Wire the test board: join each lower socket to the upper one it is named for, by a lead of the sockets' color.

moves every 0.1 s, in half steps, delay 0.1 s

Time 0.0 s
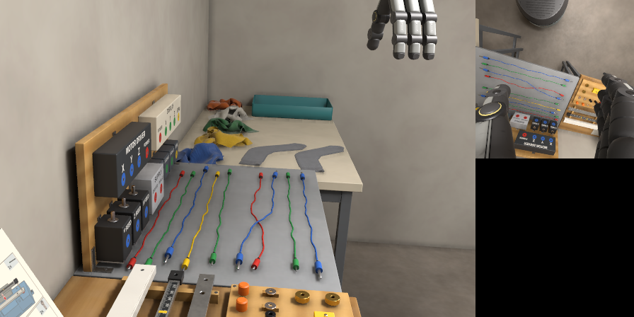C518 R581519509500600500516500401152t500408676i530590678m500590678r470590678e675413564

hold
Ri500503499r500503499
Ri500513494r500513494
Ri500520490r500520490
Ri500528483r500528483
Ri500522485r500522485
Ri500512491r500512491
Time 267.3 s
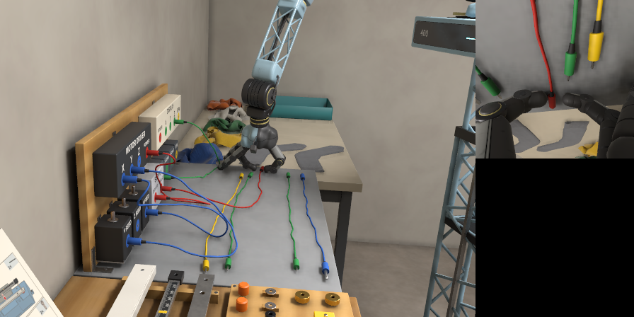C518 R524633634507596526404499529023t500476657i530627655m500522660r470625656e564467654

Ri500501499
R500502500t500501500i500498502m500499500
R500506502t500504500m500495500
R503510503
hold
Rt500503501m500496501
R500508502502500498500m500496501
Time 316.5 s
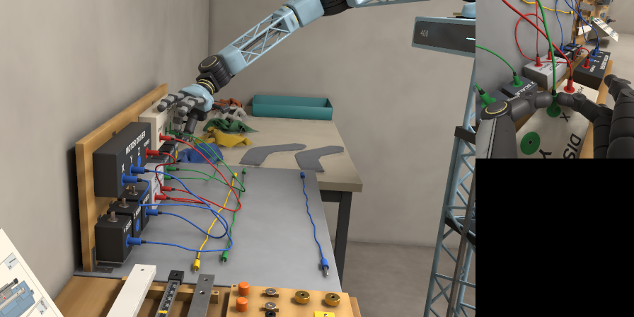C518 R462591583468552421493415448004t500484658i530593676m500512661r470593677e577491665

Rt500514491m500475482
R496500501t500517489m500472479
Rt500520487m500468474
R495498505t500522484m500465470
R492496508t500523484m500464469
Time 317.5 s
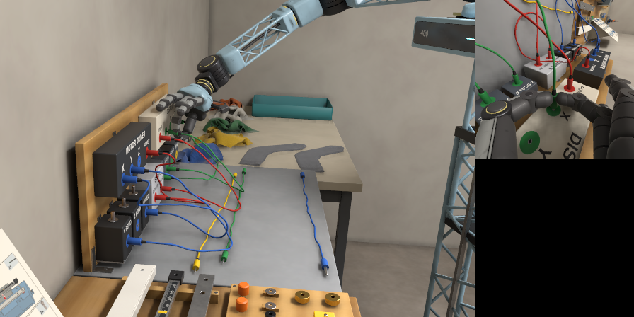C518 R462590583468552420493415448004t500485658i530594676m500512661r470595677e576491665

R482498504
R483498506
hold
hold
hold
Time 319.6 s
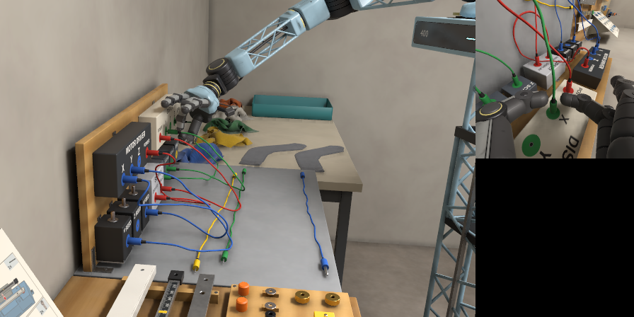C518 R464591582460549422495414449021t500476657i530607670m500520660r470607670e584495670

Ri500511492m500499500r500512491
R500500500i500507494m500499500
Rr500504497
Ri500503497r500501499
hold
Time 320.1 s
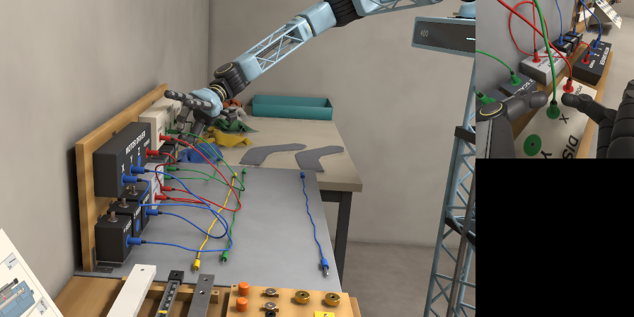C518 R464591582453546425496414450020t500477657i530622659m500520660r470624658e588499672

Rt500503500i500503497m500497500
R498500498t500505500m500495500
R496500499m500495500
Rt500504500i500503497m500495500
R500500500t500503500m500495500
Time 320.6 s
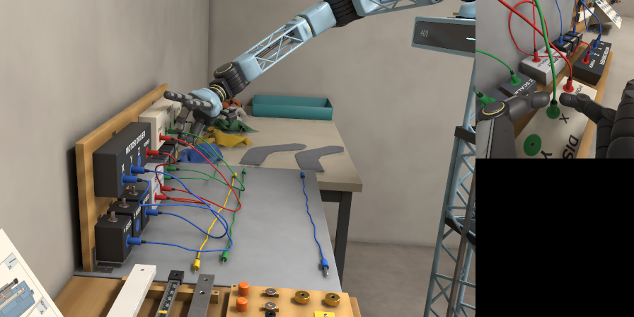C518 R464591582453546425496414450013t500481658i530622660m500517660r470622659e588499671

Rt500503500m500495500
Rt500504500m500495500
Rt500504500m500495500
R498500500t500503498i500503497m500494497
R492498502t500513492i500500499m500479486r500499501
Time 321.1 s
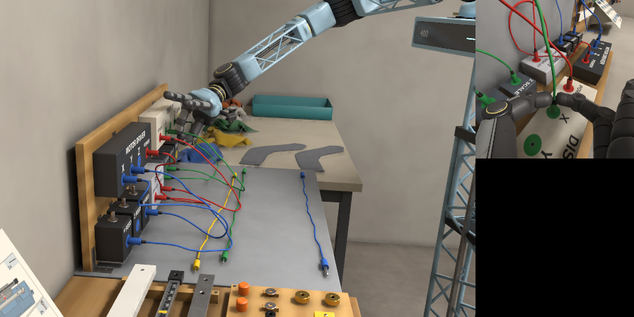C518 R464591582453546425496414450003t500484658i530621660m500511661r470622659e588499671

R488498501t500521485i500497503m500468474r500495504
R484500502t500523484i500494505m500465471r500492507
R480500502i500494505m500466473r500491507
R476500503t500521487i500493505r500492506
R480500502i500494504r500492505
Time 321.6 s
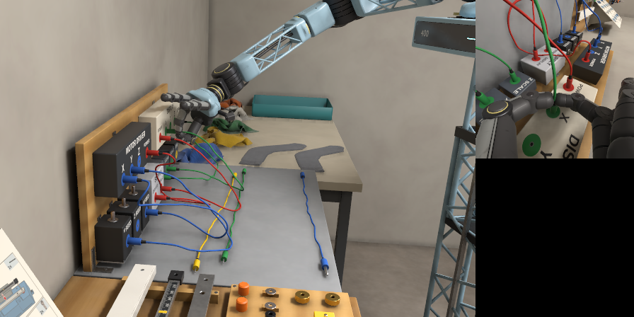C518 R462591582453546425496413450000t500487655i530615665m500509658r470615665e586499671

Ri500496503r500494504
Ri500495503r500495503
Rr500494503
Ri500498501
R481498506i500497501r500495502
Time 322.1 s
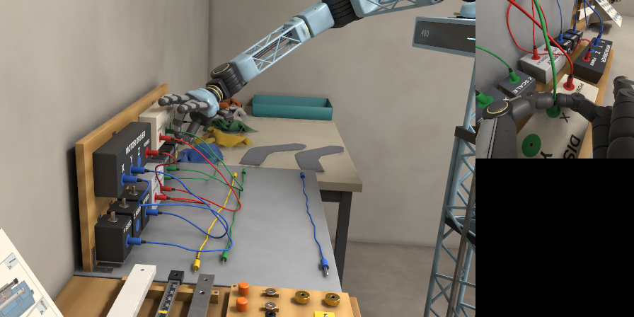C518 R462591581453546425496413450000t500487655i530606671m500509658r470605672e586500670

R479496509i500497502r500495503
R477494509i500496502m500466474r500494503
Ri500496502
hold
Ri500497501r500498500
hold
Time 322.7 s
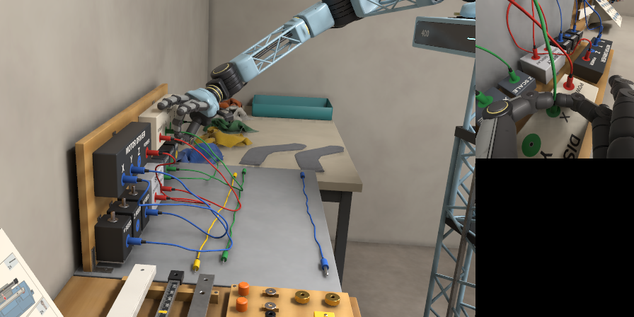C518 R462591581453546425496413450000t500487655i530599675m500509658r470595676e586500670

R483496506t500518489i500501499m500470478r500502499
R494498501500500500500t500507495i500512493m500485490r500513493
R500498498t500494501i500516490m500505500r500525485
Rt500489503i500516490m500513502r500521487
R498500500t500489503i500515489m500515502r500515490
Ri500511491r500509492
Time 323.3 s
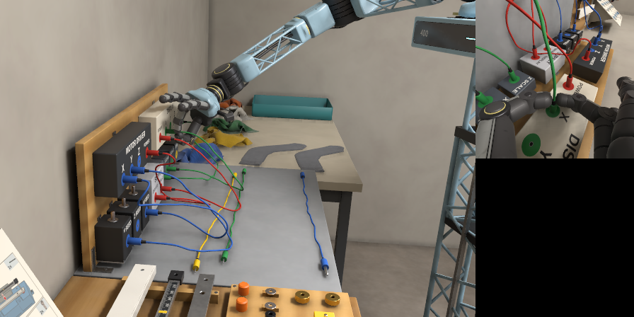C518 R462591581452545425496413450008t500482656i530612666m500513658r470615664e587500671

Rt500497501i500508493m500504501r500506495
Rt500499500
R507496503m500499500
R521492512
R537486520506500499500t500501500
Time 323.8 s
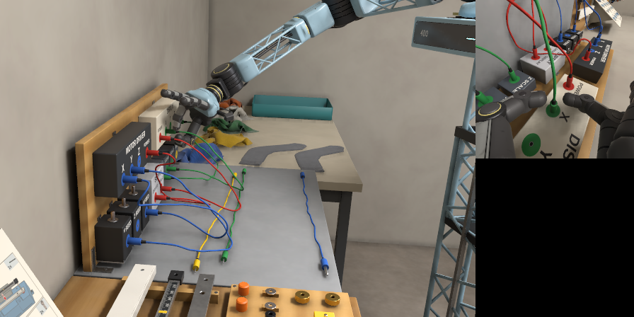C518 R462591582453546425496413450025t500475658i530624657m500523660r470625657e587499671

R548482522518500498500m500499500
R551482517528498498500
R548484514534498496500e494376501
R544486513536500496500e483372487
R542488513534502496500e474372475
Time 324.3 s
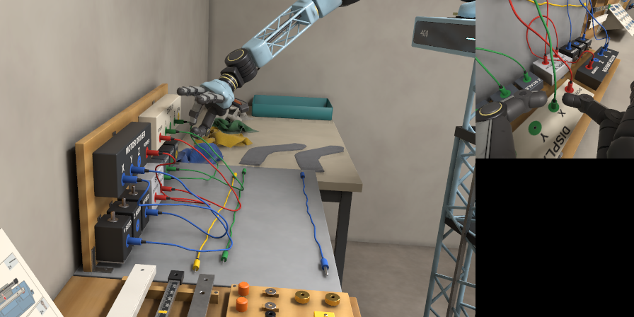C518 R474588587453559434495424436023t500476658i530624657m500522660r470625657e591479675

R543490511532502495500e467372462
R545494510530504495500e459370448
R547498510530508495500
R554502510528514496500e446372416
R564506512525522494500e438378397
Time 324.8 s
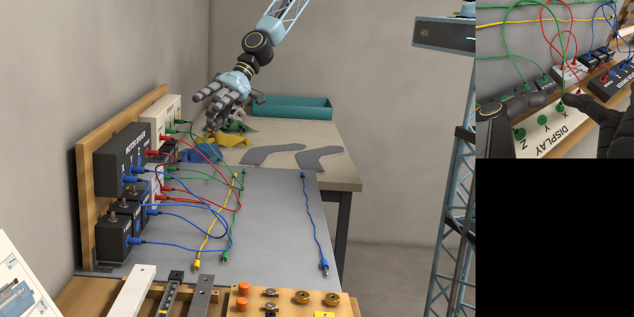C518 R486586591453576455490445417023t500476658i530624657m500522660r470625657e583447665

R577510513525530494500e433384384
R577510513523534495500e438412387
R573518514519534494500e440442399
R570520519519534494500e442462406
R566520518517536492500
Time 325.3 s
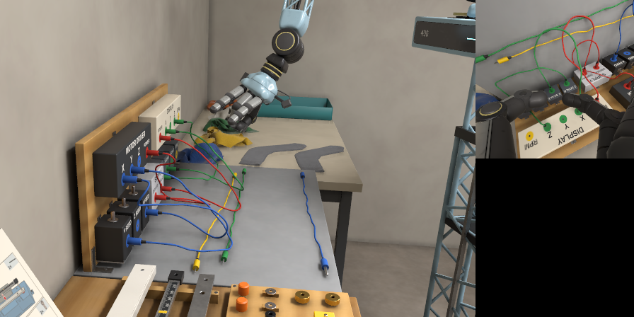C518 R504588595448584484466462414023t500476658i530624657m500522660r470625657e569424641

R561522515517538492500
R549522516515538493500
R540526515512536491500
R535526517510538492500
R528526516510538492500e462520451
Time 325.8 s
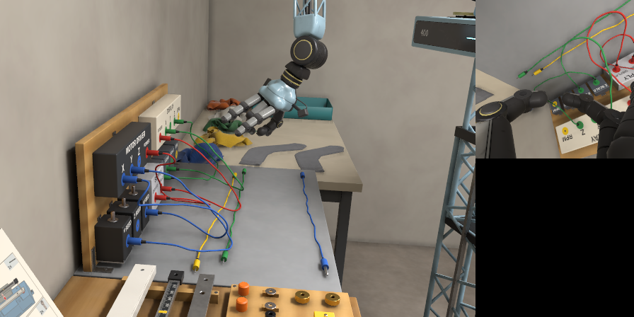C518 R518594601452587511438475426023t500476658i530624657m500522660r470625657e557422623

R522528516508538492500e466524458
R518530516507538494500
R512528518507538494500
R510528516505538493500
R505530515505538493500
